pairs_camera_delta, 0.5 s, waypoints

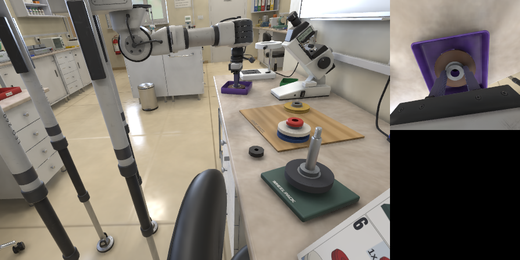R 240 -267 1179, 8 88 47, -35 47 -81, 39. Base. Camera 1140, -8 -88 -47

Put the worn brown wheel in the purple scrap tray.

position x=+0 y=-3 z=-2 grip=+23
